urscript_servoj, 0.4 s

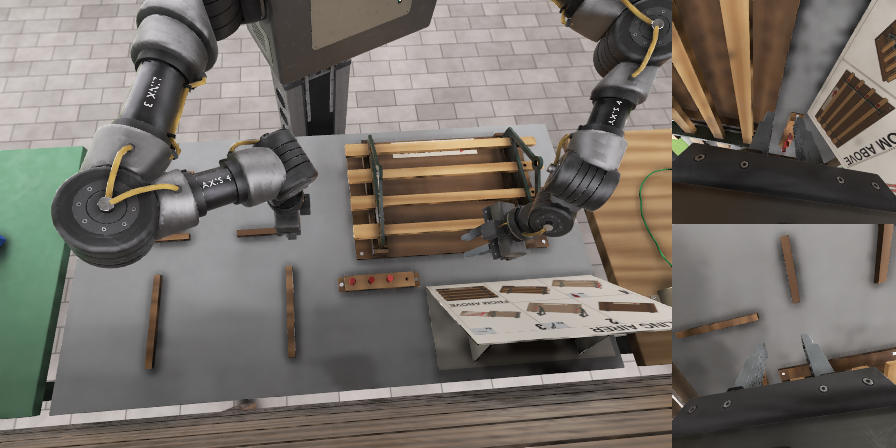R joints 94 41 -117 141 -72 -16 121, 335 -272 149, 0 -1 -100, -91 41 0, 48. L joints 88 14 -115 73 -50 24 41, 559 64 115, -18 -38 -91, 91 -41 -1, 28. Torso joints 835. Base. Camera 636 -341 920, -31 19 -93, 48 88 2
servoj([1.6431, 0.7173, -2.0372, 2.4655, -1.2622, -0.2835, 2.1131]) # right
rq_move(143) # right
servoj([1.5303, 0.2407, -1.9991, 1.2799, -0.8652, 0.4241, 0.7143]) # left
rq_move(190) # left
set_torso([0.835])
set_base([0.000, 0.000, 0.0000])

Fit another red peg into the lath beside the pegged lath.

servoj([1.6373, 0.7175, -2.0386, 2.4624, -1.2607, -0.2895, 2.1096]) # right
servoj([1.4603, -0.0248, -1.9843, 1.1007, -0.8385, 0.3903, 0.8174]) # left
set_torso([0.837])
set_base([0.000, 0.000, -0.0001])
